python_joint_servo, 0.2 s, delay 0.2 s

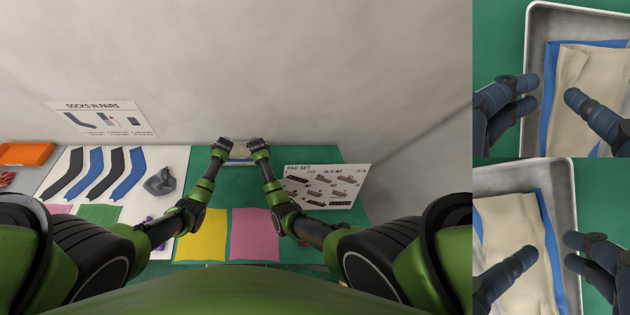R joints -14 16 78 -15 -50 -158, 640 -104 895, 10 0 -100, -99 4 -10, 21, tips 0 -20 146, 12 18 147, -12 18 146. L joints -19 18 74 -19 -51 -152, 642 60 895, 9 0 -100, 100 3 9, 22, tips 0 20 146, 12 -19 147, -12 -19 147. Torso joints 738. Base. Head 0 58. Camera 103 0 1729, 53 0 -85, 0 -100 0
right.servo_j([-0.251, 0.271, 1.359, -0.266, -0.871, -2.756])
right.gripper.move(0.021)
right.move_thumb(0.000, -0.020, 0.146)
right.move_index(0.012, 0.018, 0.147)
right.move_middle(-0.012, 0.018, 0.146)
left.servo_j([-0.332, 0.315, 1.298, -0.328, -0.883, -2.659])
left.gripper.move(0.022)
left.move_thumb(0.000, 0.020, 0.146)
left.move_index(0.012, -0.019, 0.147)
left.move_middle(-0.012, -0.019, 0.147)
torso.move(0.738)
base.move(0.000, 0.000, 0.000)
head.move(0.001, 1.013)

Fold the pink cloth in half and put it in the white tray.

right.servo_j([-0.252, 0.263, 1.386, -0.262, -0.894, -2.762])
right.gripper.move(0.022)
right.move_thumb(0.000, -0.020, 0.145)
right.move_index(0.012, 0.019, 0.147)
left.servo_j([-0.335, 0.304, 1.330, -0.324, -0.907, -2.667])
left.move_index(0.012, -0.019, 0.146)
